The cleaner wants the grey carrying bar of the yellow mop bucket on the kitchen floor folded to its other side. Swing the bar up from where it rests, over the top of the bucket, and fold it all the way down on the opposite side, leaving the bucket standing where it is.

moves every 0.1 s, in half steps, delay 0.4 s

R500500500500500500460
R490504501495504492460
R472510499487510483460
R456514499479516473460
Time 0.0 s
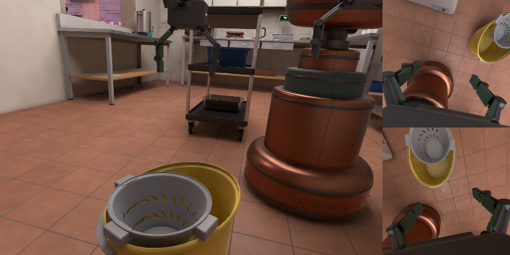C518 R497516412500600500403500526138e489417495 L595500392500600500403500526138e683440388

R447516498475520468460
R443516498474522465460
R441516497473522464460
R441516497471522466463
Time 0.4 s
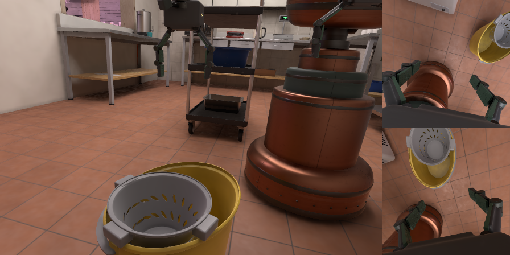C518 R494517412505600497404506529119e489416496 L594500392500600500403500526138e683440388

R441516497471522466500
R441518497473522467500
R441516497473522467500
R442518495474522465500
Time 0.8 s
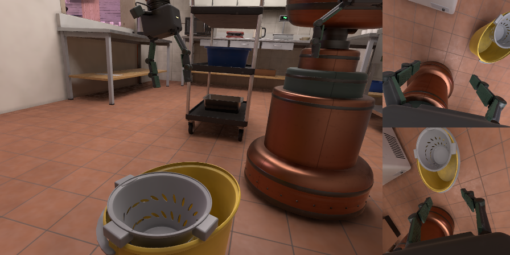C518 R485520412523595481412529537083e489415501 L595500392500600500403500526138e683440388

R441516497474522465500
R445516497475522468500
R448514496476520471500
R456512499478518475500
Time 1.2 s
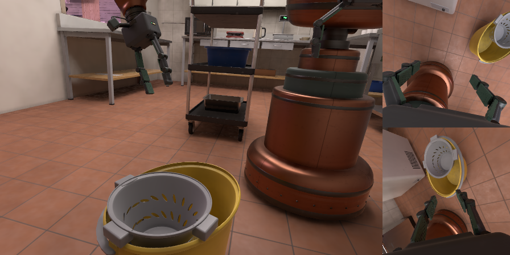C518 R476523411537586464424550541059e492420502 L594500392500600500403500526138e683440388

R473508498484512481500
hold
hold
hold
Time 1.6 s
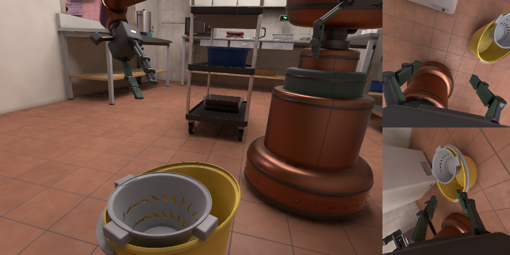C518 R467525411546572448440568541059e496428492 L594500392500600500403500526138e683440388

hold
hold
R499504502e503506499 L502502501
R499512502e506520501 L502510501e500524512
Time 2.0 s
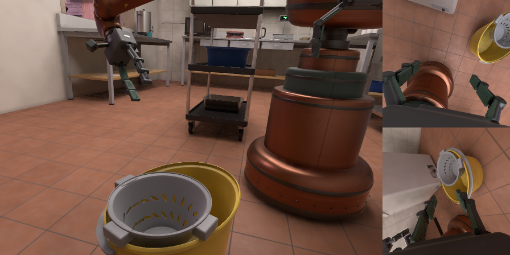C518 R464526410549565442446575539059e498430480 L595500392500600500403500526138e683440388

R501526503e510538504 L502524501e498548518
R501542503503500499500e509556508 L501542503e497572524
R501558503e508568502 L499556502e495586523
R502570501e510576492 L501570503e496594526
R500568500e508574495 L500566500500500500500e495590520
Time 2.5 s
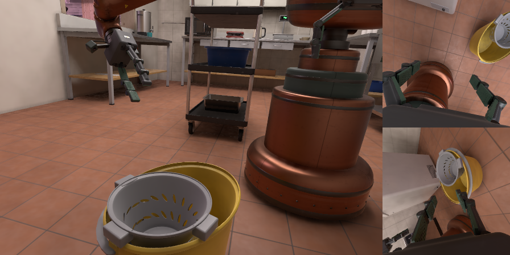C518 R464527411549566443446574539059e498431480 L595501392500600500403500526138e683441388

R500562500e505572503 L500562500e495586516
R500560500e505572508 L500560500e494584513
R502560501e504572509 L500560500500500500500e494584513
R500556500e503570514 L502556501e495582511
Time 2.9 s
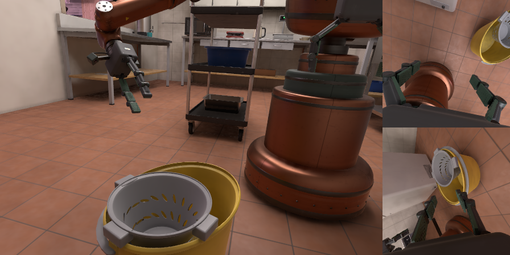C518 R464536411549566443446574540059e499441480 L595510392500600500403500526138e683454392

R499556502e503570511 L502558501e494582513
R499556502e503568511 L500556500500500500500e493580512
R500554500e504568509 L500556500e493580512
R501554498e504568509 L500554500e492580514
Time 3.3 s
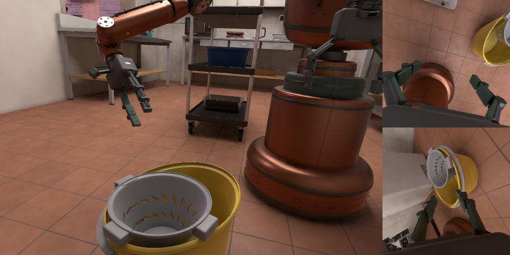C518 R465546411549566443446574540059e500452480 L595520392500600501403500526138e682467395

R502552501e505568510 L500554500e491580515
R500552500e505566508 L500554500e491580518
R501550498e505566508 L501552498e489580522
R499544497e505566510 L501546498e487582525
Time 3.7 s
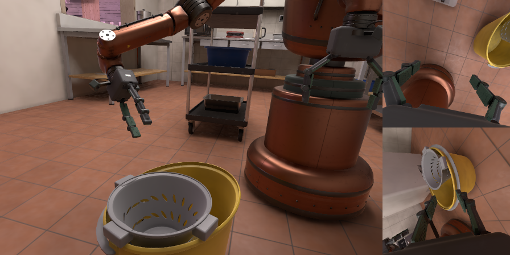C518 R464555411549566444446574540059e501463482 L595529392500600501403500526138e681480396

R499534497e507562516 L500534500e483576527
R499518497497500501500e506544513 L501520498497500501500e483556532
Re506524506 Le487532525
L500500500
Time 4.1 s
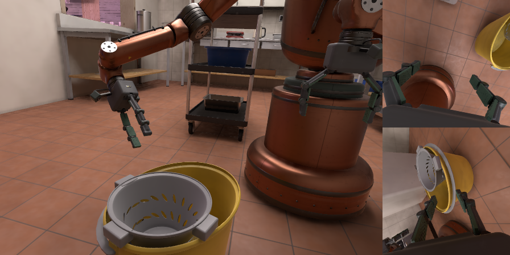C518 R464564411549566444446574540059e501474484 L595538392500600501404500526138e680493399

hold
hold
hold
hold
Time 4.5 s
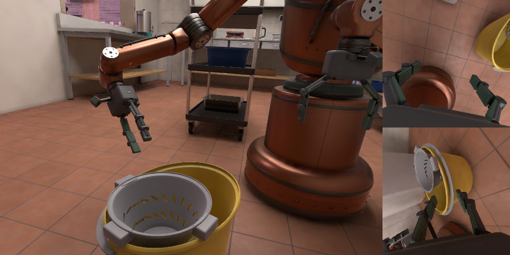C518 R464567411549566443446574539060e502482486 L594541392500600500404500526138e678503404

R519532488
R539562475501502498500
R559586461
R563586454
R559570457
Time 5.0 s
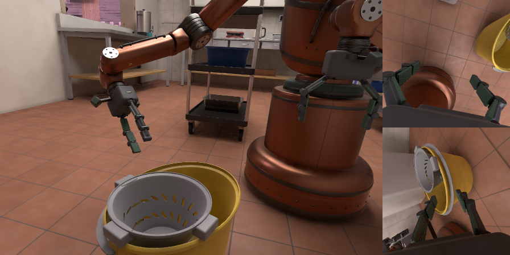C518 R464567411549566443446574539060e503482486 L595541392500600500404500526138e678503404

R551550463501500503500
R537522474
R526496481 L500500500
R513470489
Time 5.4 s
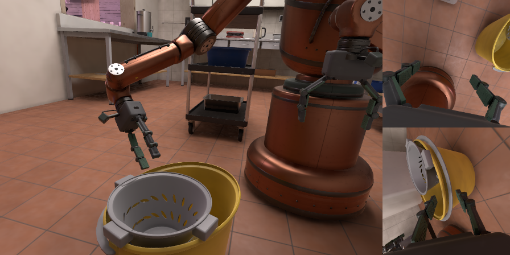C518 R473579405549565442447575540059e506487479 L595541392500600500404500526138e678503404

R509450494
R511428493
R516412489
R524406484
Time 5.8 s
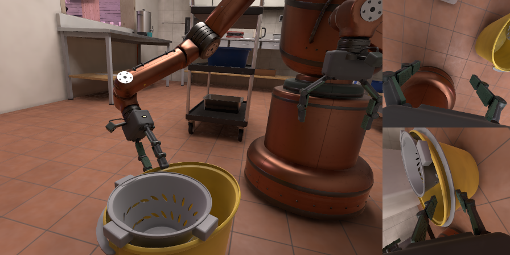C518 R479583400549566443446574540060e510490477 L595541392500600500404500526138e678503404

R529408480498500499485
R531426479
R531448479500500500470
R531472479508498510500
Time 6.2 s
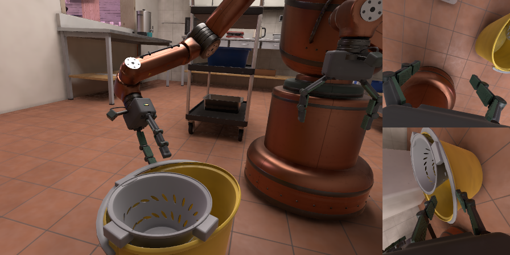C518 R480572399548567443446574540060e511490487 L594541392500600500404500526138e678503404

R533486476517498522467
R535490474524498533500
R535492474525500536500
R526494481518500528500
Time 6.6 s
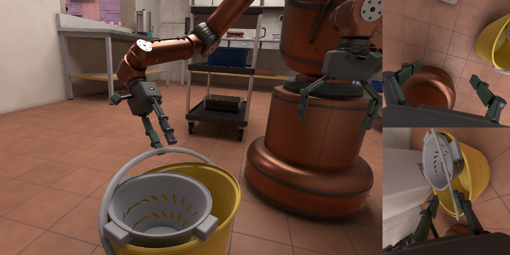C518 R485561396548567443445573541043e512488495 L595541392500600500404500526138e678503404

hold
Re495494501
hold
hold
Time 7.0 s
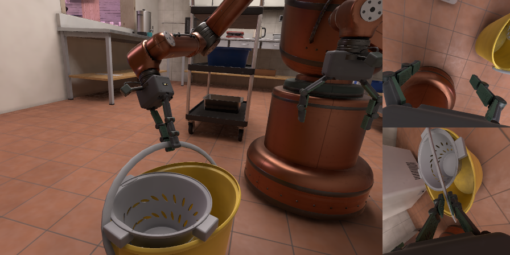C518 R490559392536581453434557549014e512487498 L595541392500600500404500526138e678503404

hold
R524486484509500512500
R549472466519500526500
R571466450527500536500
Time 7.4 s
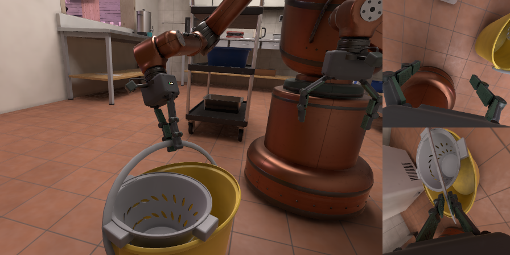C518 R491559391532584455432553550014e512487498 L594541392500600500404500526138e678503404

R578470442529500541500
R575482443529500541500
R571492445529500541512
R566502449531500542500
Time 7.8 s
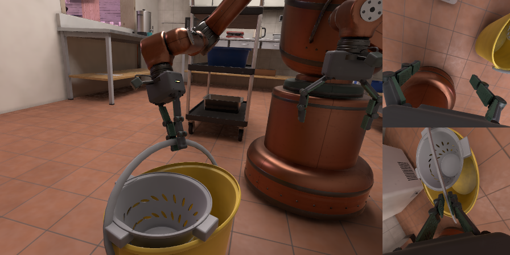C518 R496557388526588461428545553014e512487498 L595541392500600500404500526138e678503404

R565512451531500542523
R564522453529500541500
R561528453526500537522
R559540457518500528500
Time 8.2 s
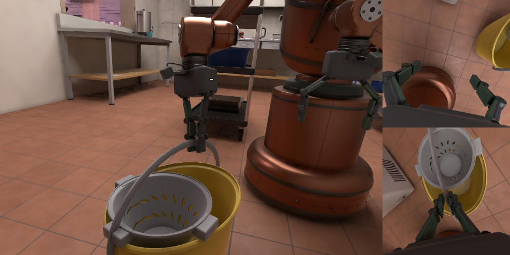C518 R508555380505597476421518558017e512490486 L595541392500600500404500526138e678503404

R556550459
R552560461
R548566464
R541568471
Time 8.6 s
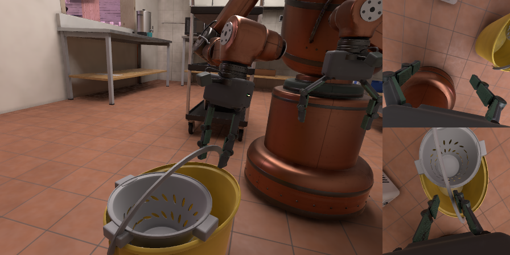C518 R518558372483598492420491559048e517495468 L595541392500600500404500526138e678503404

R536568475
R527566483
R519562488
R512556491
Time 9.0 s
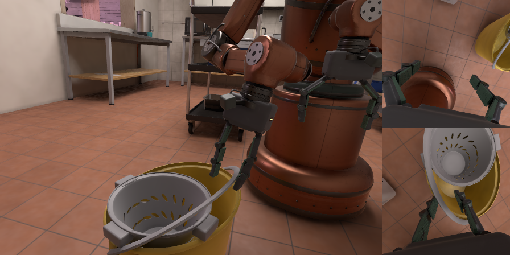C518 R526568366478598495420486559050e525498457 L595541392500600500404500526138e678503404

R508550495
R504542498
R503534499
R505522496
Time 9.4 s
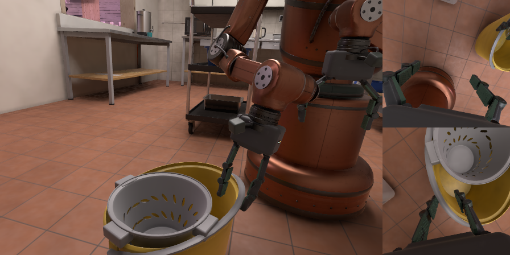C518 R530579363478598495420486559050e530500453 L595541392500600500404500526138e678503404

R509512494
hold
hold
hold
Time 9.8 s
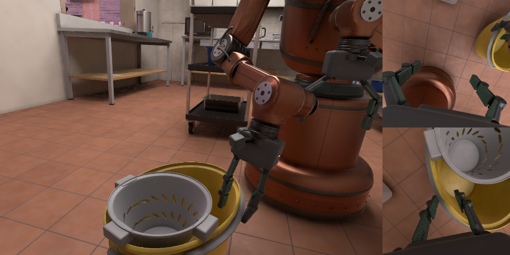C518 R531586362479598495420486559050e533501452 L595541392500600500404500526138e678503404

hold
R501480498
R503458499
R501426498e476494509
R497402501499500497510e468490513
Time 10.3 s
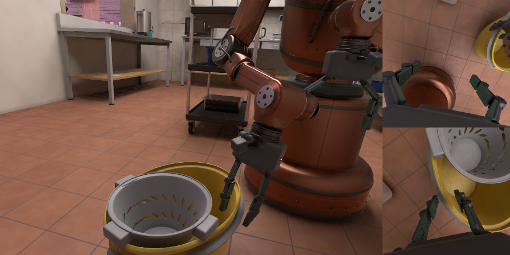C518 R532587362479598494420486559050e534501451 L595541392500600500404500526138e678503404

R490380505495500490500e456488529
R483370513486500480500e450484551
R473372521482500472500
R467384524478500470500
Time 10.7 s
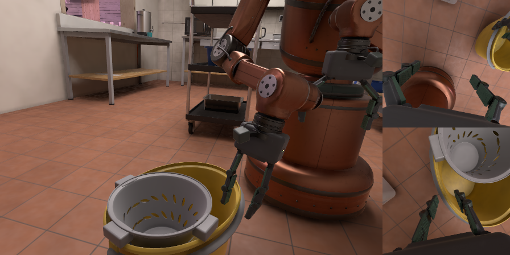C518 R532579361479598494420486559050e533501452 L595541392500600500404500526138e678503404

R471418520484500476500
R483454513
hold
hold
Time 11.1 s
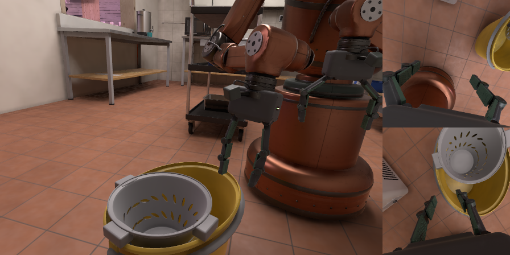C518 R529560363489598487419499559060e525499459 L594541392500600500404500526138e678503404

R499498502500500500500
R500498500
hold
hold
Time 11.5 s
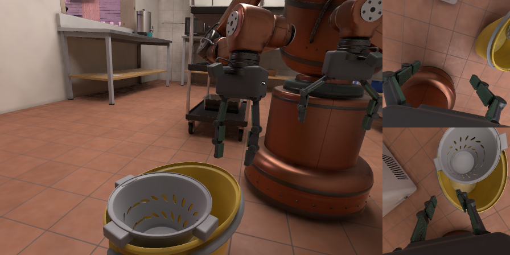C518 R527552365497598481420509559060e521497466 L595541392500600500404500526138e678503404

hold
hold
hold
hold
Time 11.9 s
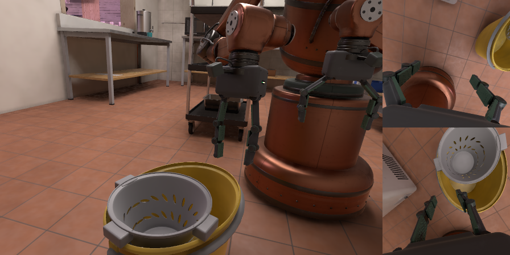C518 R526552365497598481420509559060e520497466 L595541392500600500404500526138e678503404

hold
hold
hold
hold
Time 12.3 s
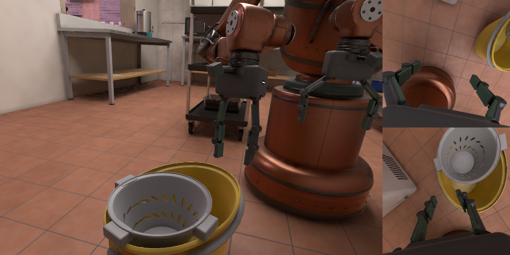C518 R526552365497598481420509559060e520497466 L595541392500600500404500526138e678503404

done
